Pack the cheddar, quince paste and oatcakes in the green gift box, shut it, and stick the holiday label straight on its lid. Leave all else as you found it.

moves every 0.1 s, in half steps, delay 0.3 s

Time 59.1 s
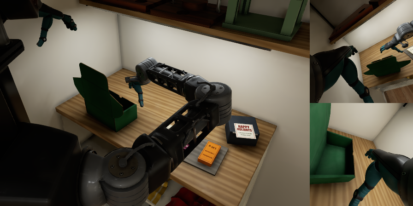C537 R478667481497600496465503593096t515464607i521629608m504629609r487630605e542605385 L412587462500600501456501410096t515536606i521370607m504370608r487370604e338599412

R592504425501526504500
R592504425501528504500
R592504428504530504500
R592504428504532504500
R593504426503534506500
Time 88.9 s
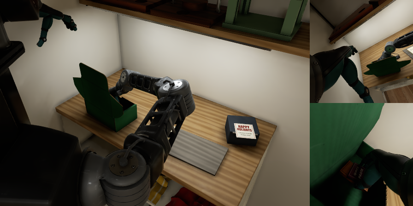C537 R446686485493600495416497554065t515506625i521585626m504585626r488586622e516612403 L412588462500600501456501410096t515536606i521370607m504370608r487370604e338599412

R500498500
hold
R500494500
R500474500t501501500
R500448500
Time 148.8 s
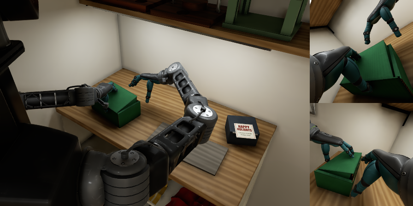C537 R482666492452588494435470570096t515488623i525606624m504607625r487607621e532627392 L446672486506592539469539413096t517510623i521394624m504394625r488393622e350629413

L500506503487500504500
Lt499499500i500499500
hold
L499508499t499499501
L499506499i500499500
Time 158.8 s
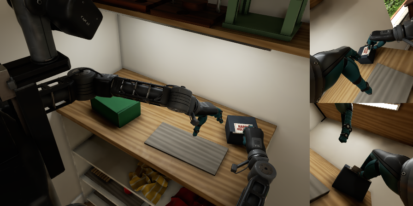C537 R590676430511557581508418556000t515542624i516553625m506544571r490540562e534662305 L550661428514598515414520453096t515513623i522394624m505394626r488393622e435620436

R499466487m500500497r500501497
R500452483
R500438477m500500497r500501498
R496432473e534466449
R496440473
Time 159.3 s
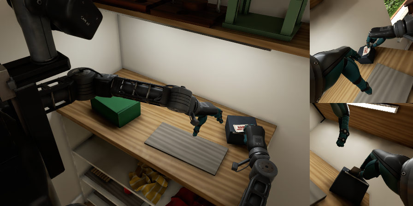C537 R590671428511557581508418556000t515543624i518553625m506544566r490541557e535661302 L550661428514598515414520453096t515513623i522394624m505394626r488393622e435620436

R496452479t501513495m500501499r500501500
R497472489
R497490497500498500500
hold
hold
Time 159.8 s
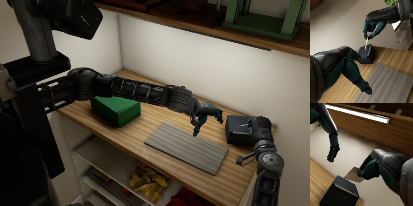C537 R589656423512557581508418556000t515543624i518552625m506544563r490543556e542654291 L550661428514598515414520453096t515513623i522394624m505394626r488393622e435620436

Rt502514495 B500500501
B500500507
B500500517
B500499530
B499499543
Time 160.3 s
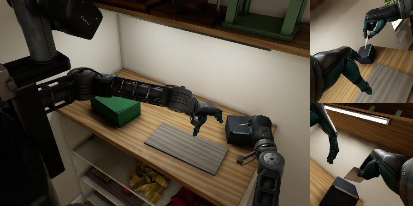C537 R589656423511557582507418556000t516543624i518553625m506545563r490543556e543653291 L550661428514598515414520453096t515513623i522394624m505394626r488393622e435620436

B499500555
B499501564
B499500572
B499499577
B499500581
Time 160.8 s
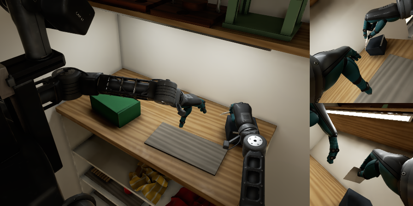C537 R573656445499557582500418557000t516543624i518553625m506545563r490543556e545653305 L534661444512598517421520442096t515513623i522394624m505394626r488393622e421620437

Rt503513495 B499501582
B499500581
B499500577
B499500572
B499500564
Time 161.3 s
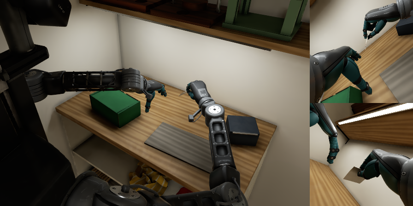C537 R533656482477557579484418554000t516543624i518553625m506545563r490543556e545653339 L495661471507598520440520422096t515513623i522394624m505394626r488393622e389620432

B499501555
B500501544
B500500532
B500500519
hold
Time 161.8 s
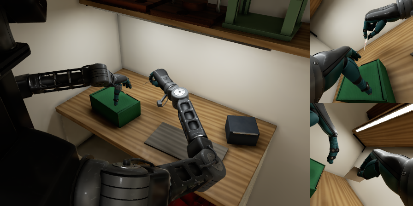C537 R493656502459557571472418549000t516543624i519553625m506545563r490543556e537653368 L459661483502598520460520411096t515513623i522394624m505394626r488393622e363620420

hold
hold
hold
hold
R499500507500510500500 L494494525497498494500
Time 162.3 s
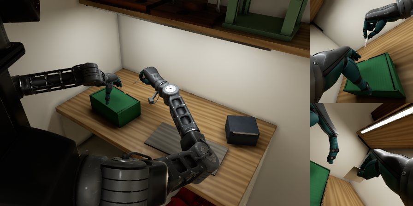C537 R484656505456557569469418548000t516543624i519553625m506545563r490543556e533653375 L451661484501598520464520409096t515513623i522394624m505394626r488393622e357620416

R497500514501520501500 L492486554496496487500
R494498525501530501500t504513495 L488478583494496480500
R490498530500534503500 L489472599494494477500
R493498533501538504500 L491470609493492473500
R494500531503540503500 L495470608493492473500
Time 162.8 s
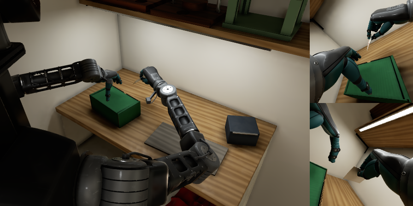C537 R484656507462556573474417550000t516543624i519553625m506545563r490543556e533653375 L450659491506598519467520408096t515513623i522394624m505394626r488393622e358620416

R490500527501540501500 L495476593494494475500
R486500523501540501500e470492530 L497480571497496480500e581474490
R480500514500540503500 L499490541499496487500e552478493
R475502506500540503500
R465500496501540501500
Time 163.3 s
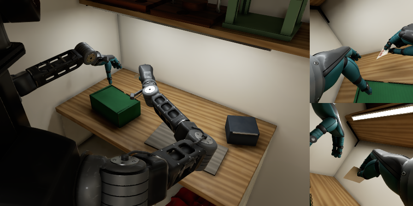C537 R483655516487555583494416554000t517543624i519553625m506545563r490543556e532645381 L449652516527596513476519405096t515513623i522394624m505394626r488393622e372619416

R459502487501540501500
R453500476500540503500
R449498469500540503500
R440500461503540503500
R435500452503540503500
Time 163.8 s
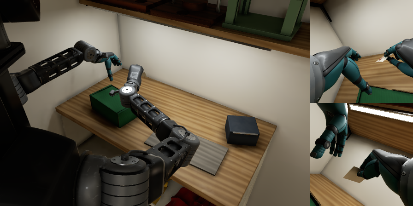C537 R476655515515554583515416552000t517543624i519553625m506545563r490543556e520649388 L449651519530595513478520405096t515513623i522394624m505394626r488393622e378616415

R429500444501540501500
R426498438501540501500e407508517
R423498438501540501500e400502516
R426498441501538504500e397496513
R435500449500534503500e410486512
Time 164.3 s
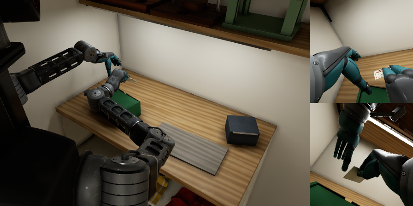C537 R461655503541554574533416543000t517543624i519553625m506545563r490543556e501654392 L449651519530595513478520405096t515513623i522394624m505394626r488393622e378616415

R450498459501528501500e431476513
R473498476e460482509
R491498492500506500500 L501498501
R500502500
hold
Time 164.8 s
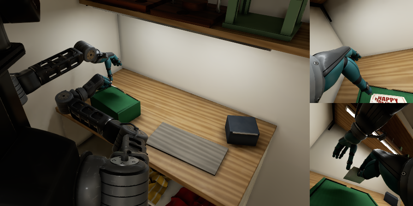C537 R446655489559553560545416530000t517543624i519553625m506545563r490543556e479653395 L449651519530595513478520405096t515513623i522394624m505394626r488393622e378616415

R500502500
R506514500e508498503
R511530500e516496504 L503502497
R513544496e514498503 L516514487
R508548491e511500500 L527528476
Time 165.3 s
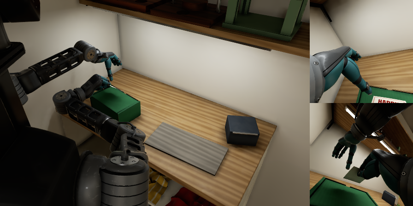C537 R445655489560554560546416530000t517543624i519553625m506545563r490543556e477652396 L449651520530595513478520405096t515513623i522394624m505394626r488393622e379616415

R500544489e501506496 L535544465
R491536489e494510494 L534552463e484520501
R487526490 L522554466
R491520492 L508550472
R496510496 L500542483
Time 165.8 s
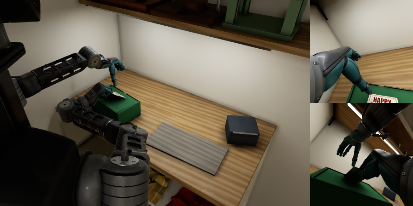C537 R447666487560553560546416529000t517543624i519553625m506545563r490543556e479652396 L454658514530595513478520405096t515513623i522394624m505394626r488393622e377619415

L500532492
R500500500 L500524497
Rt504514494 L500516500
L499516499
L500516497t500498501
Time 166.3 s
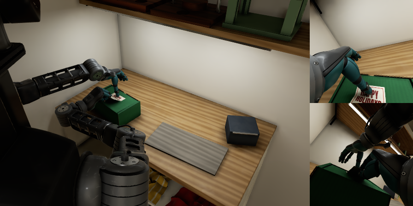C537 R446669486560553560546416529000t517543624i519553625m506545563r490543556e478653395 L456668510530595513478520405096t515513623i522394624m505394626r488393622e373624415

hold
Lt499497501
Rt503510497i500489496
R501500499t501503499i500497499 L500514497
Rt500499500i500501500
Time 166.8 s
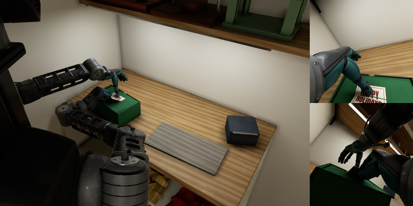C537 R446669486560554560546416529000t517543624i519553625m506545563r490543556e478653395 L456668510530595512478519404096t516513623i522394624m505394626r488393622e373624415

R501500499t500497500i500503500
Rt500495500i500505500
Rt500489500i499510500m500499505r500498504 Lt498497501
Rt499487500i498507500m500500506r500497506
Rt499488500m500501507r500497507
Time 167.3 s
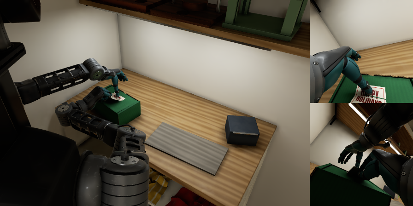C537 R446669486560554560546416529000t517541624i518554625m506545563r490543556e478653395 L456668510530595511478519404096t516513623i522394624m505394626r488393622e373624415

Rt499492500m500500506r500499506
Ri499500500m500499504
Rm500499504
Rm500500502
R500502497t500497501r500500501
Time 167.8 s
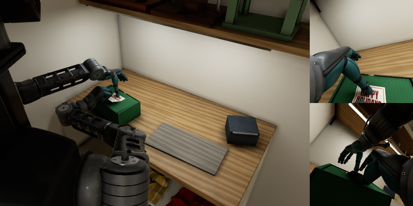C537 R446669486560553560546416529009t515529624i516562625m506544571r490540564e478653395 L456668510530595511478518404096t515513623i522394624m505394626r488393622e373624415

R500500497 Lt498496501
R501498499
R501496499t500498501
R501496499t500499501
R503496497t500501501
R501496496t500502500 Lt498496501
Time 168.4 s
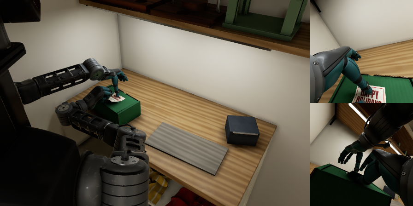C537 R446668486560554560546416530010t515528624i515563625m506544574r490540566e478653395 L456668510530595511478518404096t515513623i522394624m505394626r488393622e373624415

R499498496t499503500
R496500493
R494500492t499503500 Lt498495501
R494500492t499503499
R493500490t498503499
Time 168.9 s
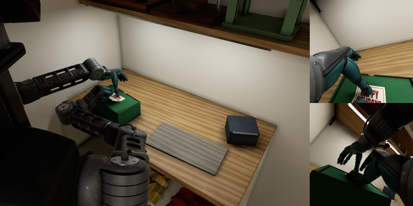C537 R446667486560554560546416530010t516528625i515563625m506544574r490540566e479653395 L456668510530595511478518404096t515513623i522394624m505394626r488393622e373624415

R493500490t498503499
R490498490t498504499 Lt499494502
R490498490 Lt499493502
hold
Rt500501499 Lt499492502
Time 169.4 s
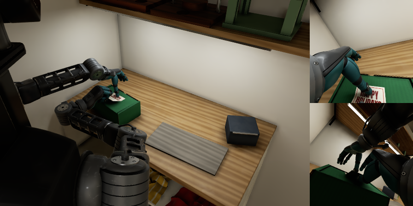C537 R446667485560553560546416529009t515529625i515563625m506544574r490540566e478653395 L456668510530595511478518404096t514514622i522394624m505394626r488393622e373624415

Rt501499500
Rt501498500 Lt499492502
hold
Lt499491502
R500502497
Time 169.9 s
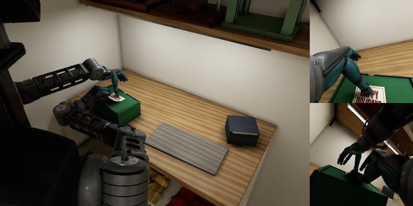C537 R445667484560554560546416529006t514533624i515563625m506544574r490540566e478653395 L456668509530595511478518404096t515514622i522394624m505394626r488393622e373624415

R501502496
Lt499491502
R501502499
Lt499492501
Lt499494501
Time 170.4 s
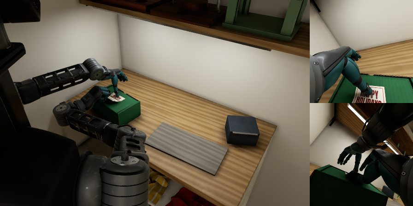C537 R445667484560554560546416530007t515531624i515563625m506544574r490540566e478654395 L456668509530595511477518404096t515513622i522394624m505394626r488393622e373624415

hold
hold
R491498489 Lt499495501
R480496477
R466490463 L500512500
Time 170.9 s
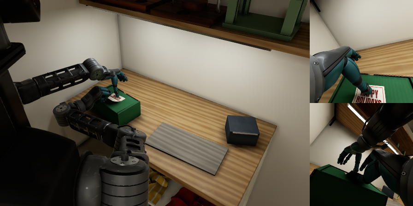C537 R445667484560554560546416530007t515531624i515563625m506544574r490540566e478654395 L456668509530595511477518404096t515513622i522394624m505394626r488393622e373624415

R467484456e493498499 L499510499
R504484465e524504498 L491508492
R551486483e557520488 L480506483
R588494497e572542473 L473506473
R596498502e571550460 L467506468
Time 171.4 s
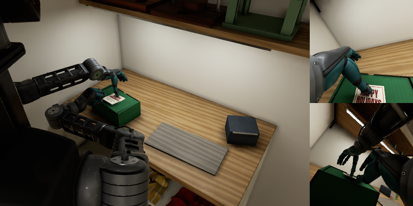C537 R439665477559554560546416530007t515531624i515563625m506544574r490540566e477654394 L456668509529595511477518404096t515511622i522394624m505394626r488393622e373624415

R599502505e565550454 L469506469t496502499
R598502507e563534462 L474508475
R585502505e554524469 L484508485t495504499
R566500504e538518473
R535500501e518514482
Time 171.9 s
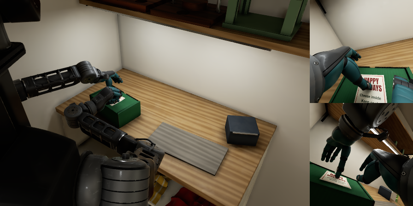C537 R461663477559554559546416530007t515531624i515563625m506544574r490540566e493663387 L450667503530595513478520404095t517503624i522394624m505394626r488393622e360625416

Lt496503499
R499502499 Lt496503499
hold
hold
hold
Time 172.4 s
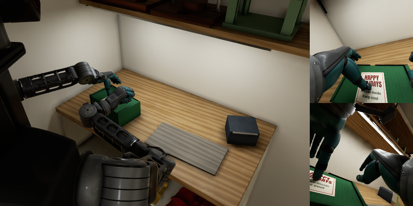C537 R472663478560554560546416530007t515531624i515563625m506544574r490540566e501667382 L449667501530595513478520404095t516504624i522394624m505394626r488393622e357625416

hold
hold
hold
hold
hold
hold
hold
hold
hold
Lt495503499
hold
hold
hold
hold
hold
hold
hold
hold
Lt496503499
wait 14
Lt497503499
hold
hold
L497508497
L501508487
L507508476
L517510466
L524512467
L531512489t501506499
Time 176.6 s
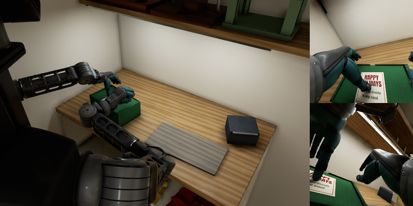C537 R472663478560554560546416530007t515531624i515563625m506544574r490540566e501667382 L449667501530595513478520404095t515504623i522394624m505394626r488393622e356625416

L537514517t503505500
L541514532t506503500
L540512539t507499501
L530510541t507497501
L517506542
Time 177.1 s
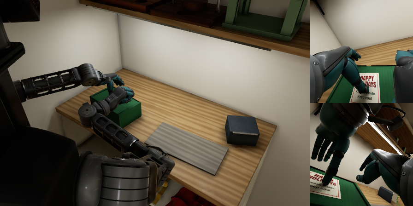C537 R472663478560554560546416530007t515531624i515563625m506544574r490540566e501667382 L454668498529595512477519404096t510509622i522394624m505394626r488393622e360625416

L493506541
L472504540
R500500500 L456506533t498498500
L455506523t496498500
L458506500t495499500
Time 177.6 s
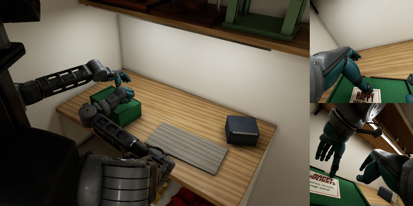C537 R472663477560554560546416530007t515531624i515563625m506544574r490540566e501667382 L460668508530595511477519404096t519510622i522394624m505394626r488393622e376625414

L459506476t493499500
L459508462t493500500
L460508458t493501500
L466510461t493502500
L473510468t493503499
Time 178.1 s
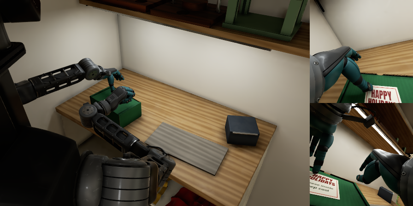C537 R472663478560554560546416530007t515531624i515563625m506544574r490540566e501667382 L450668511530595513478520404096t520507623i522394624m505394626r488393622e367626415

L483512480t493504499
L491512489
Lt493505499
hold
Rt500495500i500505500
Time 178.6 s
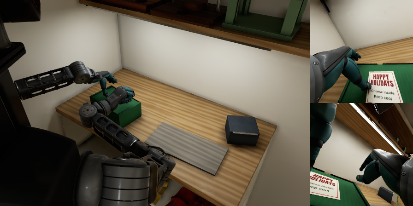C537 R472663478560554560546416530007t515531624i515563625m506544574r490540566e501667382 L444668503530594513478520404093t517502624i522394624m505394626r488393622e353627415

R499498499t500483500i500517500 L494512497
R499492499t500479500i499521500e494506494 L494508497
R499488499e490510493 L496506499
R499490496e491510492 L496502499
R500492497i500502500e496506496 L497498500t497504499
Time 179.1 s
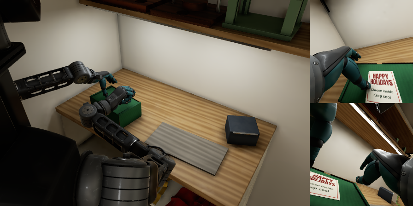C537 R472663478560554560546416530022t515522624i515572626m506544574r490540566e501667382 L443667502530594512478520404093t516501624i522394624m505394626r488393622e352627415

L497494500t498504499
L496476501t501502499
L490454504t503504500
L469438517t503505500
L445434527t503503500
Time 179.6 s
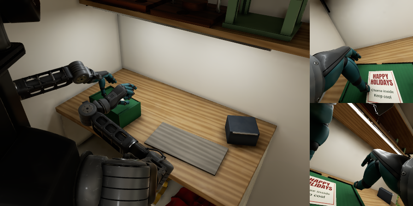C537 R472661477560554560546416530040t515509624i515584626m506544574r490540566e499669380 L443667502530595513478520404096t511507623i522394624m505394626r488393622e352627415

L436442530t501502500e467472499
L445456524e475476500
L468476513e483482500
L487490504e496496501
R500500500
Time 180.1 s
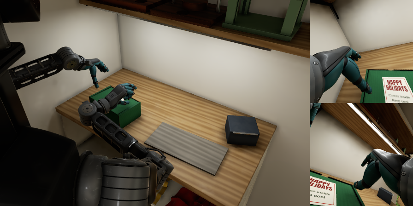C537 R472661477560554560546416530040t515509624i515584626m506544574r490540566e499669380 L432652507530595513478520405096t515512623i522394624m505394626r488393622e347621415

hold
hold
hold
hold
R499500501
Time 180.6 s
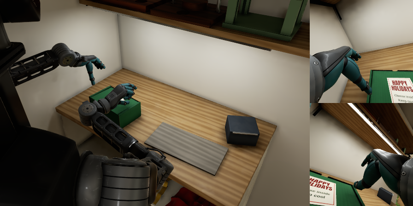C537 R472661477560554560546416530040t515509624i515584626m506544574r490540566e499669380 L429650508530595513478520405096t515513623i522394624m505394626r488393622e345620415

hold
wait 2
R514484489
R528470474
R547464459e544512470
R558466447e548522457
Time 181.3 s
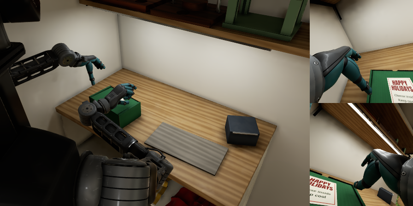C537 R472661478560554560546416530040t515509624i515584626m506544574r490540566e499669381 L429650508530595513478520405096t515513623i522394624m505394626r488393622e345620415

R565472440e558518450
R569478439
R570480437
R568482440e551514438
R558484447e538514442
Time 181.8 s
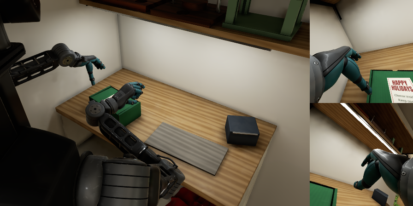C537 R481654469559554560546416530040t515509624i515584626m506544574r490540566e510672373 L429650508530595513478520405096t515513623i522394624m505394626r488393622e345620415

R544488459
R525492477
hold
hold
hold
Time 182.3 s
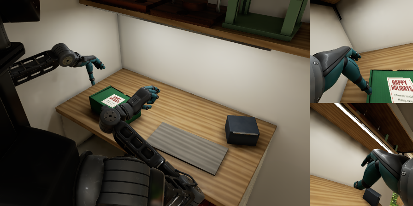C537 R498649453559554560546416530040t515509624i515584626m506544574r490540566e523674359 L429650508530595513478520405096t515513623i522394624m505394626r488393622e345620415

hold
hold
R500500500
hold
hold
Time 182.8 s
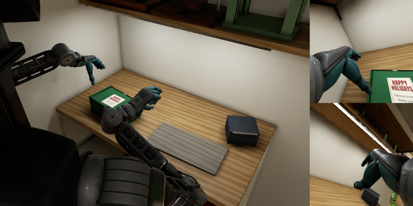C537 R500648452560554560546416530040t515509624i515584626m506544574r490540566e524674358 L429650508530595513478520405096t515513623i522394624m505394626r488393622e345620415

hold
hold
hold
hold
hold
